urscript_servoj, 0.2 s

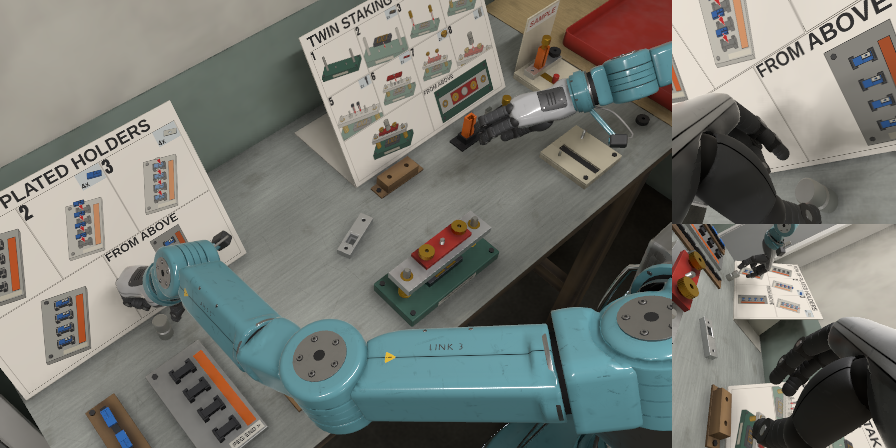R joints 66 54 -85 121 22 -27 24, 477 -89 172, 51 18 -84, 32 87 38, 33, tips 15 23 124, 24 71 125, 6 71 125. L joints 68 47 -75 48 53 -44 45, 625 507 74, 0 0 -100, -86 -50 0, 32, tips 15 -14 124, 15 -79 126, 6 -44 74. Torso joints 349. Base. Camera 29 614 1006, 46 -37 -81, -64 -77 -2
servoj([1.1477, 0.9392, -1.4907, 2.1116, 0.3773, -0.4643, 0.4198]) # right
rq_move(166) # right
set_thumb([0.015, 0.023, 0.124]) # right
set_index([0.024, 0.071, 0.125]) # right
set_middle([0.006, 0.071, 0.125]) # right
servoj([1.1910, 0.8117, -1.3060, 0.8345, 0.9301, -0.7662, 0.7825]) # left
rq_move(169) # left
set_thumb([0.015, -0.014, 0.124]) # left
set_index([0.015, -0.079, 0.126]) # left
set_middle([0.006, -0.044, 0.074]) # left
set_torso([0.349])
set_base([0.000, 0.000, 0.0000])

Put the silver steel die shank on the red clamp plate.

set_index([0.025, 0.072, 0.125]) # right
set_middle([0.006, 0.072, 0.125]) # right
servoj([1.1750, 0.7955, -1.3030, 0.7969, 0.9359, -0.7382, 0.7670]) # left
rq_move(189) # left
set_thumb([0.015, -0.020, 0.124]) # left
set_index([0.015, -0.074, 0.126]) # left
set_middle([0.006, -0.043, 0.074]) # left
set_base([0.000, 0.000, -0.0002])
